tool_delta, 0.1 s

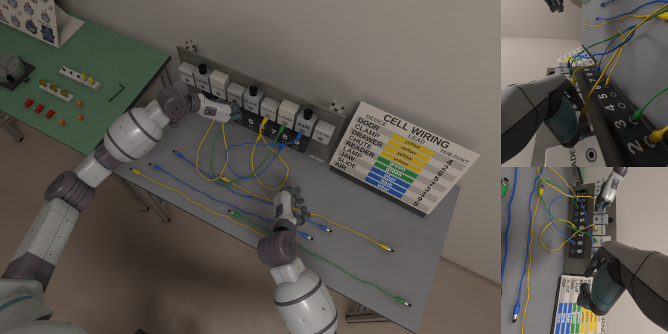R 170 1060 364, 71 62 33, -37 -7 93, 6, tips 24 39 133, 26 77 135, 9 54 93. L -74 1069 752, 40 58 71, -87 0 49, 1, tips 24 -43 133, 27 -73 135, 9 -56 78. Base. Camera 1279, 0 91 42, 100 0 0

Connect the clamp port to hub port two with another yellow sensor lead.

R500500500500500500499t500501500i500500500m500501500 L500499501500500500499t501494498i501506497m500500500 B500500500
